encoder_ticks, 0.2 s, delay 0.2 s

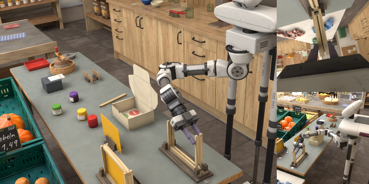R joints 47 85 -85 111 -62 47 142, 701 250 171, -1 84 -55, -100 -1 1, 32. Torso joints 667. Base. Camera 1434 1174 988, -41 -79 -45, -87 49 -7
2586,3010,1077,3307,1347,2586,3660,32,667,0,0,2048

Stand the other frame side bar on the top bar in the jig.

2582,3000,1060,3306,1336,2574,3654,0,667,0,0,2048
